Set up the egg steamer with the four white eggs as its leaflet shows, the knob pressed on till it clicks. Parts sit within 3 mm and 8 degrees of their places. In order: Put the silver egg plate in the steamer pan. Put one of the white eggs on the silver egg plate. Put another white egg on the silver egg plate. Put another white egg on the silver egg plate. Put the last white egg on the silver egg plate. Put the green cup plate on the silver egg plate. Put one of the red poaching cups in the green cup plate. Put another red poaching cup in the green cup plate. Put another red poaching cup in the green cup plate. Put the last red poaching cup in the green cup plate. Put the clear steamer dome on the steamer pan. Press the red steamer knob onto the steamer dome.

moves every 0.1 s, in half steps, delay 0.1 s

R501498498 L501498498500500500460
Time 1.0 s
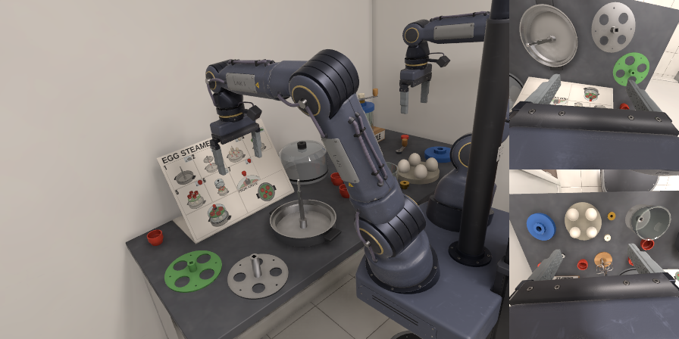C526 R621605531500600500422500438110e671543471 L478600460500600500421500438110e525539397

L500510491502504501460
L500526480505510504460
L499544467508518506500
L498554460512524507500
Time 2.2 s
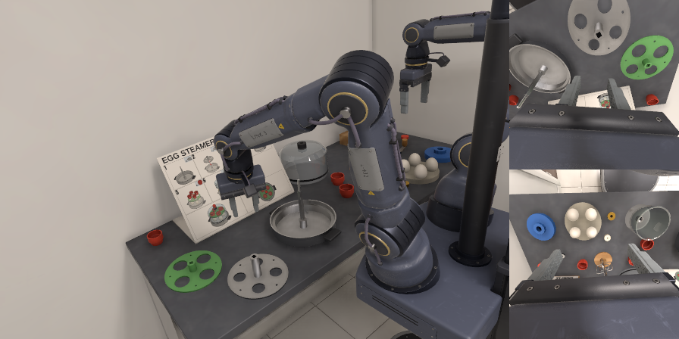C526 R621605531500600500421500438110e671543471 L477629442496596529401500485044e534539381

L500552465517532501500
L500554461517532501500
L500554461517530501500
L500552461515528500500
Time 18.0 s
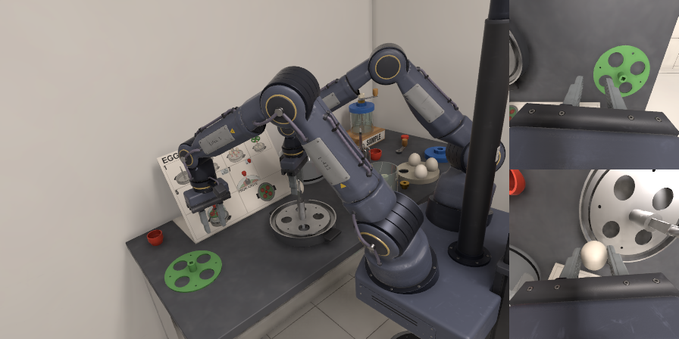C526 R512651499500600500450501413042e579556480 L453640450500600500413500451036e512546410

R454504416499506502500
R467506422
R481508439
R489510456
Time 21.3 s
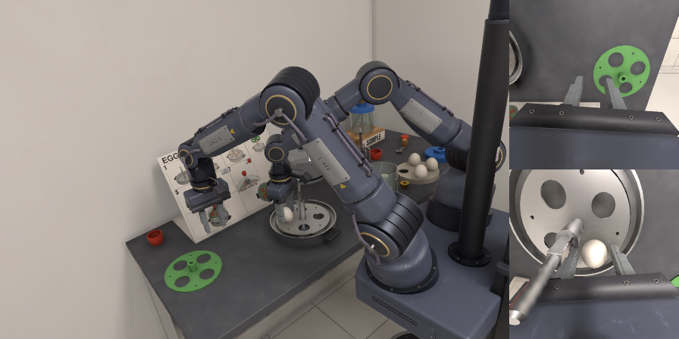C526 R503657481500600500447500415054e572561471 L453640450500600500413500451036e512546410

R512436512
R530446537502500501500
R547460562501500503500
R561474579503500503500
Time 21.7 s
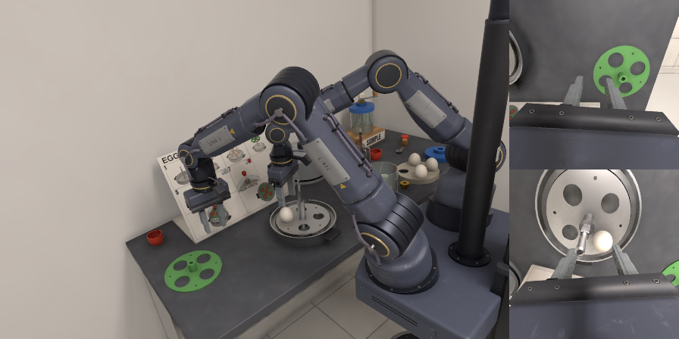C526 R509646488499600501447500415060e580554475 L453640450500600500413500451036e512546410

R570482583503500503500
R578488580503500503500
R584490576502500505500e560466527
R588492567504500506500e565468522
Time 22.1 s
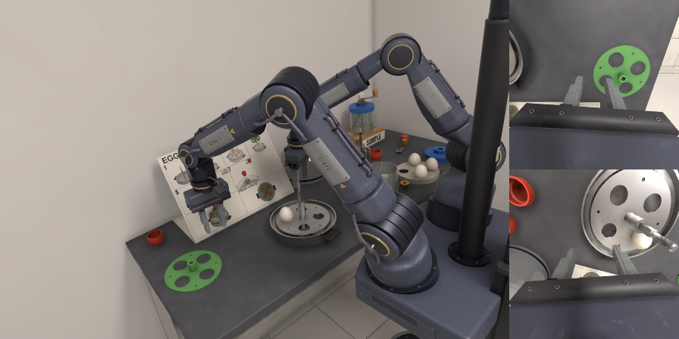C526 R524643505496600502447500415060e592547482 L453640450500600500413500451036e512546410

R594494559505500504500e569470522
R599498554503500503500e573474519
R601498549503500503500e576476516
R603498543504500506500e579478513
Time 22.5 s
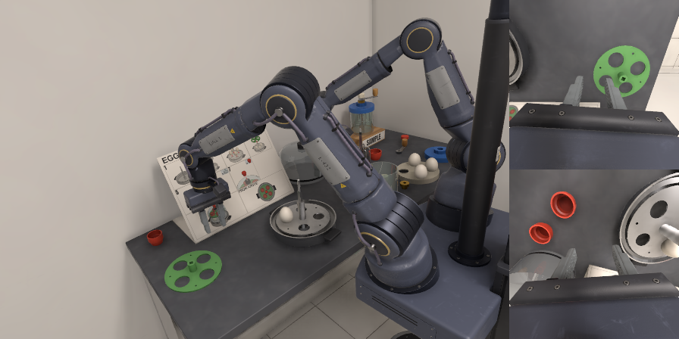C526 R544643517492600505447500415060e608541486 L453640450500600500413500451036e512546410

R604498541504500506500
R607500540505500504500
R605500539505500504500
R607500540504500506500
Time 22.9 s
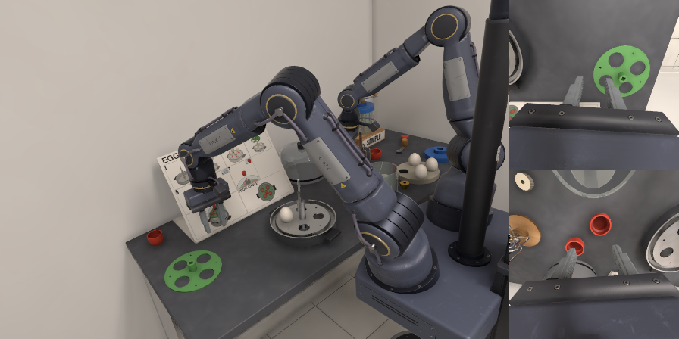C526 R565643526488599508448500415060e626538488 L453640450500600500413500451036e512546411

R602500541504500506500
R602502541505500504500
R605504539505500504500
R605506535504500506500
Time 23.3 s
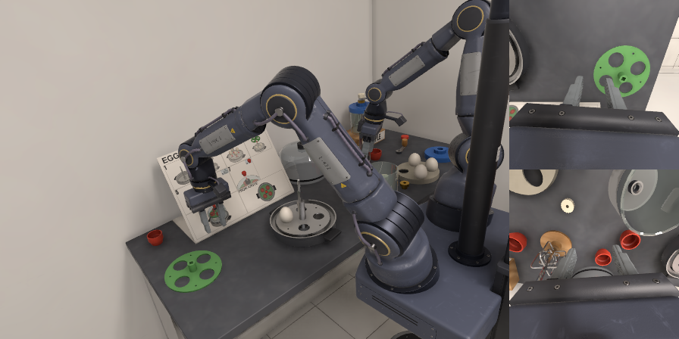C526 R587643535483598510448500415060e643537487 L454640450500600500413500451036e512546411

R606508533
R606512531503502503500
R607514530505502504500
R609516526505500504500
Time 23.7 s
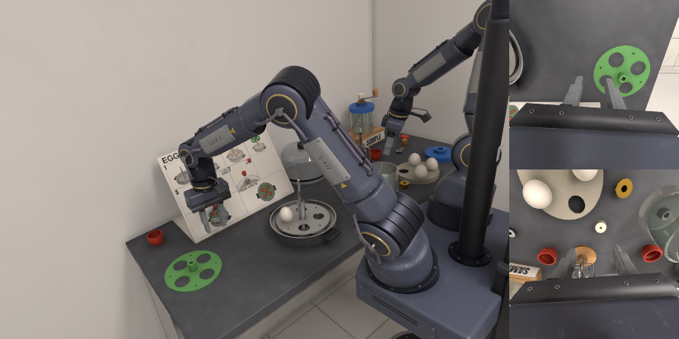C526 R609646542480597513447500415060e654539484 L454640450500600500413500451036e512546411

R608518523503500503500
R600520520503500503500
R586520518
R566520514
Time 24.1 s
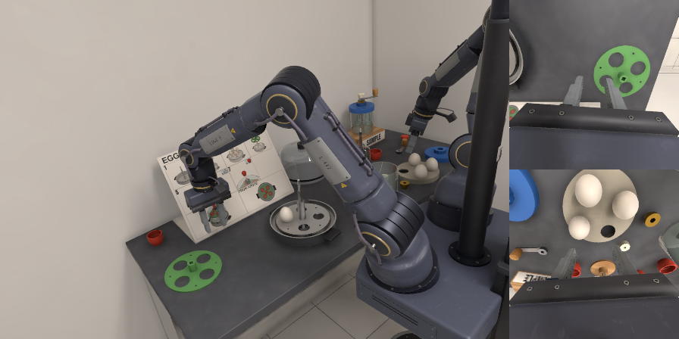C526 R629650546477596514447500415060e655539483 L454640450500600500413500451036e512546411

R544518510
R522510505502500501500
hold
hold
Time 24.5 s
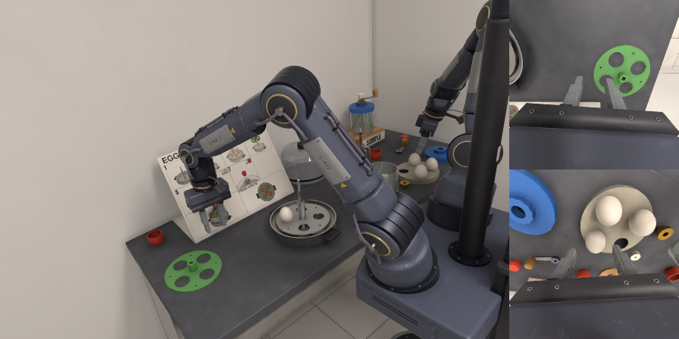C526 R635652548476596515447500415060e653539486 L454640450500600500413500451036e512546411

hold
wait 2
R499500497
R497500497
hold
